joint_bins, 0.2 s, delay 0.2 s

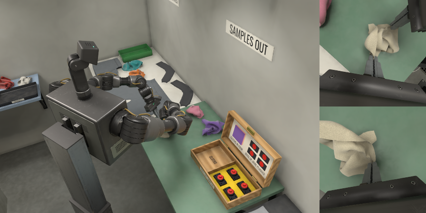R joints 56 6 -81 62 -62 -39 111, 566 -39 37, 24 6 -97, 35 -94 2, 2. L joints 66 15 -86 51 -59 3 31, 620 101 87, 4 -41 -91, -100 -1 -4, 2. Torso joints 926. Base. Camera -523 -954 1376, 59 53 -61, 61 -79 -9

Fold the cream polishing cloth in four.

135 138 126 147 125 130 114 0 132 136 126 150 130 119 143 1 129 128 128 128
